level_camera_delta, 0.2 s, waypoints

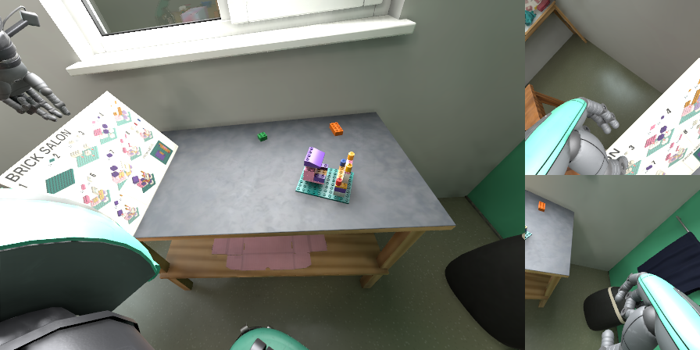R 404 159 1, 0 100 1, 52 -1 85, 28, tips 16 17 107, 16 76 108, 7 43 74, -10 40 66, -22 40 59. L -580 217 496, 26 97 -1, 94 -26 -23, 42, tips 15 -18 124, 24 -75 126, 6 -75 125, -10 -40 66, -22 -39 60. Base. Head 32 36. Camera 514, -8 72 69, 99 12 0

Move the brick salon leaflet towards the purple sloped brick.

R500500500500500501501t499500500i500500500m500500498r500500500l500500500 L500520500500501500499t500500500i500500500r500500499l501500500 B500500500 E499500
